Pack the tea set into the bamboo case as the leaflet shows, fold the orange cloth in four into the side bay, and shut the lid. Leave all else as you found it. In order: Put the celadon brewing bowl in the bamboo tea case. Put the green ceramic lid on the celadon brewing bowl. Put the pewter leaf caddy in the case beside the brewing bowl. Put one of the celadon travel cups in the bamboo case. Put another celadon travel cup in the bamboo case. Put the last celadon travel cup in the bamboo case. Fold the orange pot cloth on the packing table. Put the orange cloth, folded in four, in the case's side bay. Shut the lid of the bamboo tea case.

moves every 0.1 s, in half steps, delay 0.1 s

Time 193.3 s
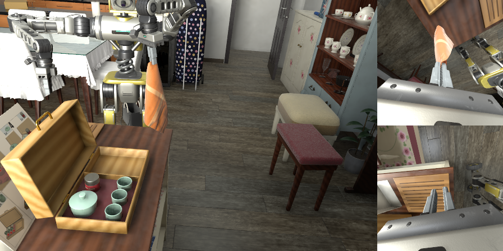C529 R341638563500599490493510599016e292571620 L469585534511599509434501575003e499533591

hold
hold
hold
hold
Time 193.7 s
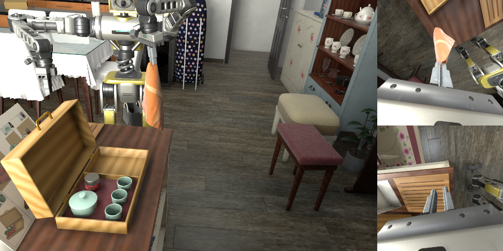C529 R341638563500599490493510599016e292571620 L469585534511599509434501575003e499533591

hold
hold
hold
hold
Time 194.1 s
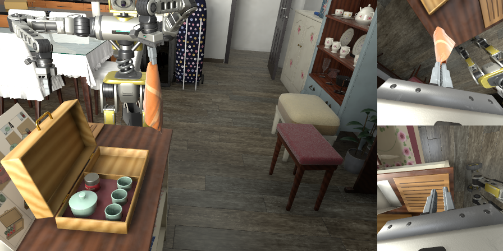C529 R341638563500599490493510599016e292571620 L469585534511599509434501575003e499533591

hold
hold
hold
hold
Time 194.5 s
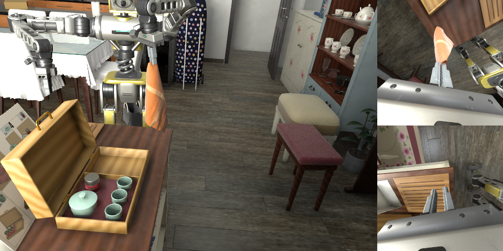C529 R341638563500599490493510599016e292571620 L469585534511599509434501575003e499533591

hold
hold
hold
hold
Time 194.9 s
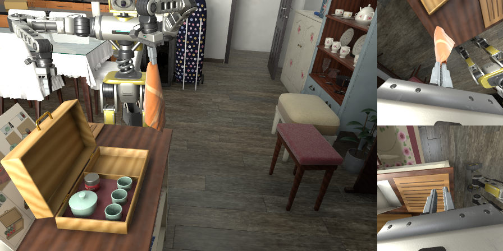C529 R341638563500599490493510599016e292571620 L469585534511599509434501575003e499533591

hold
hold
hold
hold
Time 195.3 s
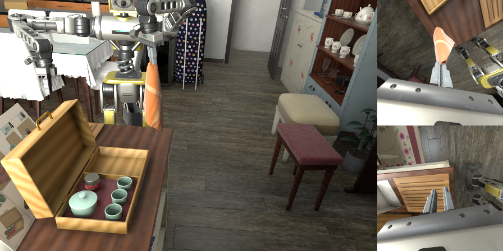C529 R341638563500599490493510599016e292571620 L469585534511599509434501575003e499533591

hold
hold
hold
hold
